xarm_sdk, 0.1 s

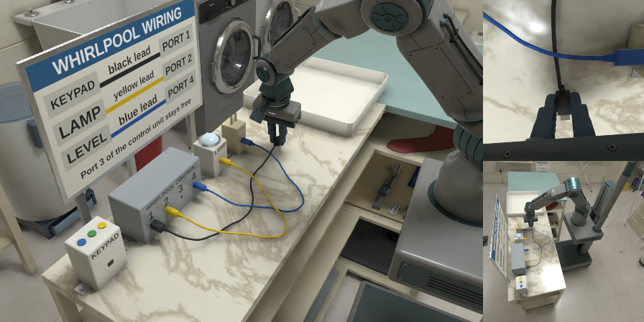R 521 -21 40, 0 -19 -98, 100 -1 0, 16. Base. Camera 173 844 665, 37 -71 -60, -89 -46 0
arm.set_servo_cartesian([521.0, -21.3, 39.9, 179.8, 11.2, 89.3])
arm.set_gripper_position(122)
base.move(0.0, 0.0, 0.0)

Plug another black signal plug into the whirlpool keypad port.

arm.set_servo_cartesian([467.2, -4.2, 46.7, 180.3, 11.5, 95.9])
arm.set_gripper_position(1)
